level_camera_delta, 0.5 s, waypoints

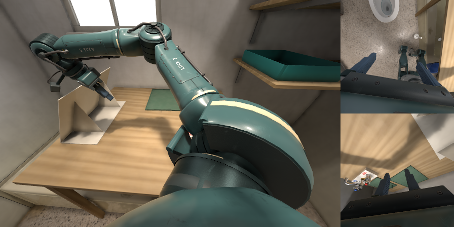R -271 239 429, 33 89 30, -79 9 61, 40. L -380 142 -194, 0 100 0, 49 0 87, 110. Base. Head -61 38. Camera 1304, 0 61 79, 100 0 0

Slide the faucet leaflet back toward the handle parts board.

R478478511478562513500 L500500500 B500500500
